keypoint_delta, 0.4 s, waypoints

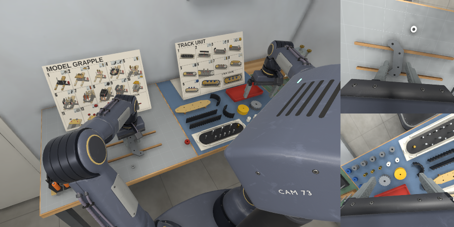R 427 588 676, 0 100 0, -100 0 -6, 110. L -137 704 483, 0 100 0, -89 0 -46, 42. Base. Camera 749, 3 73 68, 100 -4 0

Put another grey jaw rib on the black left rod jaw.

R500500500 L497521499 B500500500
